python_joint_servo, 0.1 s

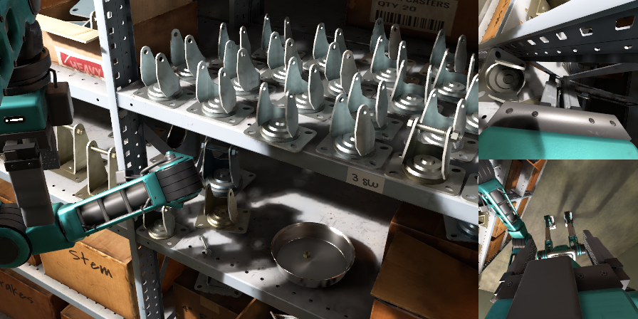R joints 120 22 -85 102 -59 99 -96, 345 -33 347, 0 0 -100, 0 -100 0, 94. L joints 34 -10 -4 77 -65 -108 -36, 509 313 89, -2 82 -57, 35 54 76, 13. Torso joints 136. Camera 450 -533 684, 19 82 -55, 97 -23 1
right.servo_j([2.092, 0.379, -1.483, 1.788, -1.031, 1.725, -1.668])
right.gripper.move(0.094)
left.servo_j([0.594, -0.168, -0.063, 1.342, -1.141, -1.885, -0.625])
left.gripper.move(0.013)
torso.move(0.136)

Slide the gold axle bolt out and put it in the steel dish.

left.servo_j([0.587, -0.179, -0.075, 1.362, -1.154, -1.903, -0.632])
left.gripper.move(0.000)
